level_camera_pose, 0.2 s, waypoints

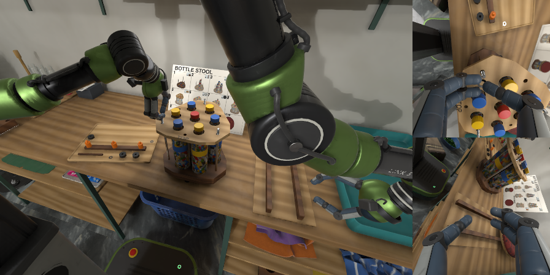R 302 426 290, -62 54 58, -3 -75 66, 32, tips 0 -25 145, 12 24 147, -12 24 147. L -149 348 532, 2 100 6, 32 -7 94, 1, tips 0 11 130, 12 -8 131, -12 -7 131. Base. Camera 604, 0 64 77, 100 0 0
R576606323438554558497425566032t500500500i500500500m500500500 L463587383502600506532493594001t500500500i500500500m500500500 B500500500

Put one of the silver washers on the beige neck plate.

R576607323438553558497425566031 L462590384502600506532493594000t500495497i500504498m500503498
